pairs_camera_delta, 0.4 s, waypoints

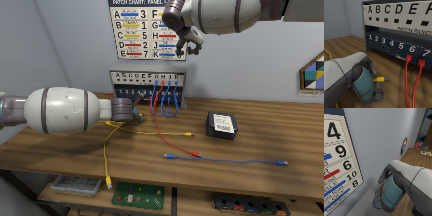R 126 -279 689, -14 41 90, 97 -15 21, 14, tips 24 34 133, 26 83 135, 9 54 93. L -136 52 748, 40 47 78, 71 38 -59, 13, tips 25 -35 133, 26 -82 135, 9 -54 93. Base. Head -5 34. Camera 460, 0 -83 -56

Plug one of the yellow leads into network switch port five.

R: position x=+0 y=+0 z=+1 grip=+1 thumb thumb_x=+0 thumb_y=-1 thumb_z=+0 index index_x=+0 index_y=+1 index_z=+0 middle middle_x=+0 middle_y=+0 middle_z=+0 | L: position x=+0 y=+4 z=+2 rotation rx=-0.1 ry=+0.0 rz=+0.0 grip=-7 thumb thumb_x=-1 thumb_y=-4 thumb_z=+1 index index_x=+0 index_y=+7 index_z=+1 middle middle_x=+0 middle_y=+0 middle_z=+0 | base forward=+0 left=+0 turn_left=+0.0 | head pan=+0.1 tilt=+0.0
